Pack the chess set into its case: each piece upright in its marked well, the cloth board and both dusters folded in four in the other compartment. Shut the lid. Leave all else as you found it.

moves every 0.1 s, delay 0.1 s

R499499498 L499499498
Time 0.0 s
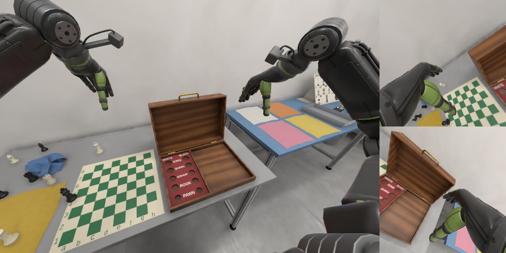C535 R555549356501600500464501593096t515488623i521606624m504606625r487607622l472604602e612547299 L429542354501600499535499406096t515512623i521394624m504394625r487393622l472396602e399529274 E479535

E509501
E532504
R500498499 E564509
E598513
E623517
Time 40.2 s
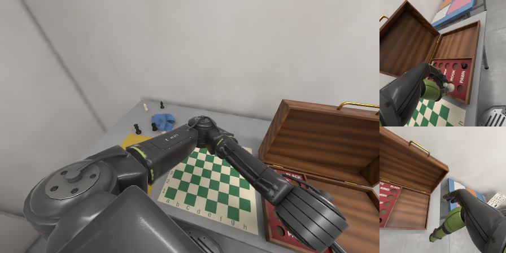C543 R635546250500600499560501580096t515488623i521606624m504606625r487607622l472604602e617545172 L569607270500600500410500456003t515464625i524441626m506452624r490457556l478458551e509572326 E537543

L500518497e502492501
L499520499e499500502
L499517500
L499512499
hold
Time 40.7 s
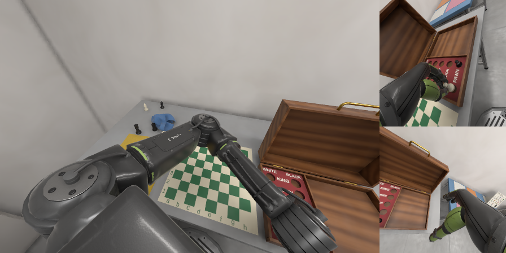C543 R635546250500600499560501580096t515488623i521606624m504606625r487607622l472604602e617545172 L570616269500600500410500456003t515464625i524441626m506452624r490457556l478458551e509572326 E537543

L499501500
hold
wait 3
L498498500t504493498
L497498499
hold
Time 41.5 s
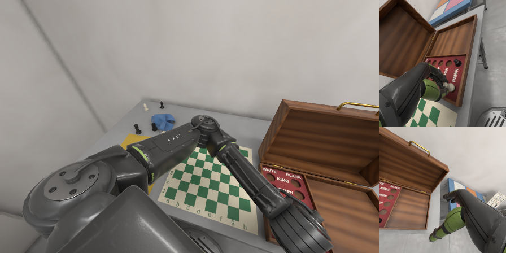C543 R635546250500600499560501580096t515488623i521606624m504606625r487607622l472604602e617545172 L569617269500600500410500456003t516464625i524441626m506452624r490457556l478458551e509572326 E537543

hold
hold
L499500501
L499501502
L500503503
L500504503
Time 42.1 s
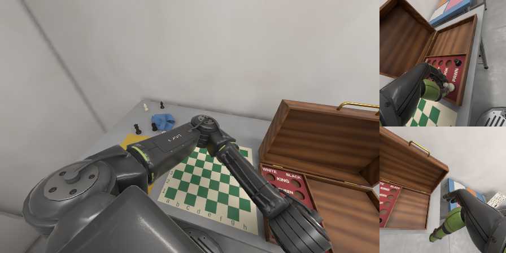C543 R635546250500600499560501580096t515488623i521606624m504606625r487607622l472604602e617545172 L569617270500600500410500456003t516464625i524441626m506452624r490457556l478458551e508572326 E537543

L500504502
L499504501
L499504501
L499503501500500500500
hold
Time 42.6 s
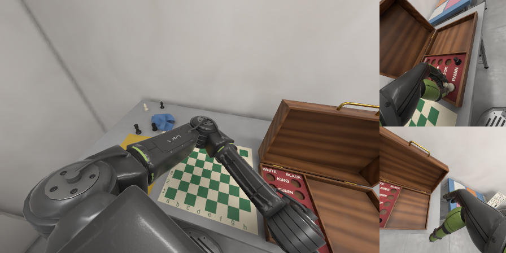C543 R635546250500600499560501580096t515488623i521606624m504606625r487607622l472604602e617545172 L570620270500600500410500456003t516464625i524441626m506452624r490457556l478458551e507574326 E537543

hold
hold
L499500499t502492498
L499502499
L498504500
L498504500
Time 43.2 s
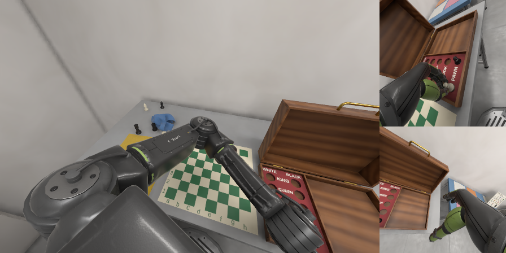C543 R635546250500600499560501580096t515488623i521606624m504606625r487607622l472604602e617545172 L570621270500600500410500456003t516464625i524441626m506452624r490457556l478458551e507575326 E537543

L499504500
L499503500
hold
hold
Lt502494498i498505498
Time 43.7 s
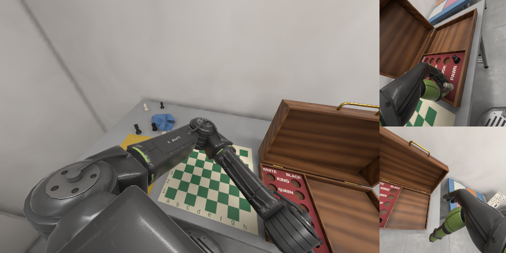C543 R635546250500600499560501580096t515488623i521606624m504606625r487607622l472604602e617545172 L570623270500600500410500456003t516464625i524441625m506452624r490457556l478458551e507575326 E537543

Lt501498500i499502500
Lt500501500i500499500m500499500
Lt500503500i501497500m500496500
Lt500505499i500495499m500494500
L499500500t500510499i500490499m500485501r500502504l501502502
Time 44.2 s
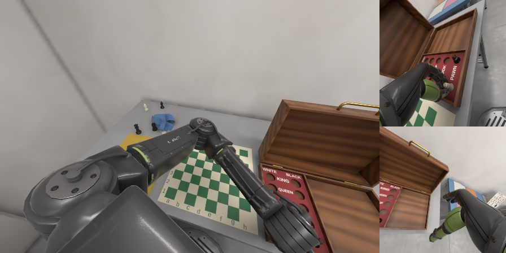C543 R635546250500600499560501580096t515488623i521606624m504606625r487607622l472604602e617545172 L570623271500600500410500456009t515467625i525438625m506448624r490457556l478458551e507575326 E537543

Lt500506500i499494500m500487501r500501504l500501503
Lt500502500i499499500m500491501r500501504l500501504
Lr500500504l500501503
Li500502500l500500502
Lm500499500l501502503
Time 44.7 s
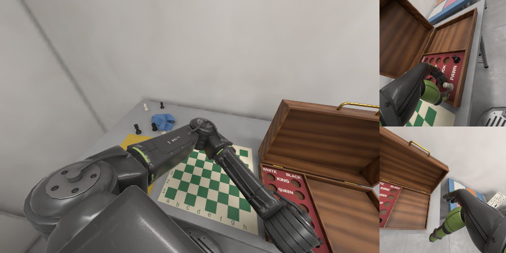C543 R635546250500600499560501580096t515488623i521606624m504606625r487607622l472604602e617545172 L570623270500600500410500456023t515472624i524434625m506435625r490458563l478460556e507575326 E537543

Lr500500502l501501503
hold
L499498500r500501501l500500502
L499493500r500501501l500500501
L498486500
L498478499r500501501
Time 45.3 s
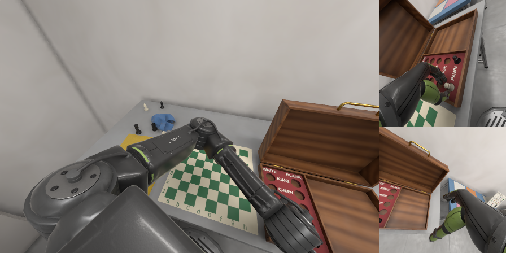C543 R635546250500600499560501580096t515488623i521606624m504606625r487607622l472604602e617545172 L570620271500600500410500456023t515472624i524434625m506434625r490459565l479461560e507574326 E537543

L498473501e504484502
L493470506e499481507
L486470513
L478470522
L472471529t500501500i500499500m500498500
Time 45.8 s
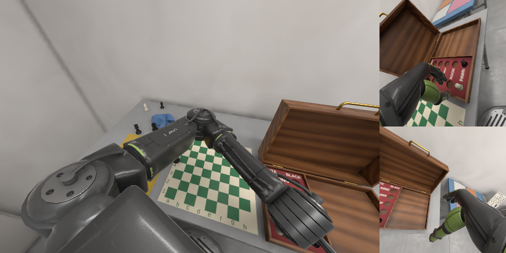C543 R635546250500600499560501580096t515488623i521606624m504606625r487607622l472604602e617545172 L564605276500600500410500456023t515472624i524434625m506434625r490460566l479461560e503566332 E537543

L470480535
L470490541500499501500t500503500i500497500m500497500
L471496543500498501500i500498500e449497523
L471496543t500503500i500497500m500497500e445495520
L470496543500499500500e441495516
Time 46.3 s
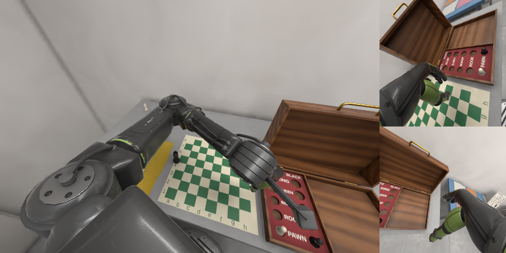C543 R635546250500600499560501580096t515488623i521606624m504606625r487607622l472604602e617545171 L549600297500600500411500455030t515476624i524431625m506431625r490460566l479461560e478563345 E537543

L470496543500499500500t500503500i500497500m500497500
L470496543500499500500
L471496543500499500500t500503500i500497500m500498500
L470496544500498500500
L470496543t500502500m500498500
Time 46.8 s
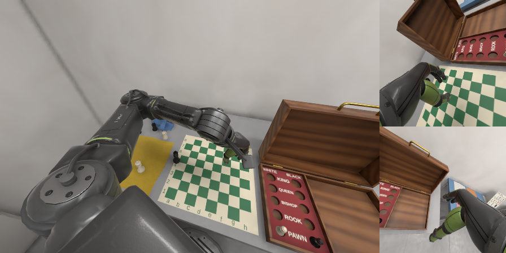C543 R635546249500600499560501580096t515488623i521606624m504606625r487607622l472604602e617545171 L534598321500600500412500453037t515479624i524427625m507427625r490460566l479461560e446561347 E537543

L467498539500498500500
L465500533500497500500
L463503529500495500500e453493482
L462504526500495500500e455491479
L460504524500495500500
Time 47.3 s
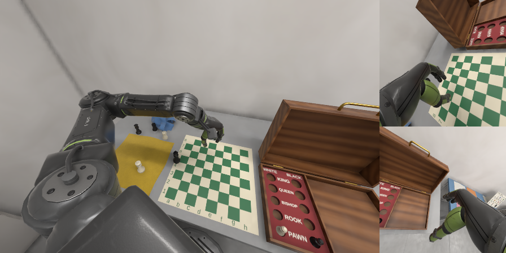C543 R635546249500600499560501580096t515488623i521606624m504606625r487607622l472604602e617545171 L516598338501600500415500447039t515480624i524426625m507426625r490460566l479461560e419558338 E537543

L460505524500495501500
L460505524500494501500
L461504525500494500500
L462504524500495500500
L461505525500495500500
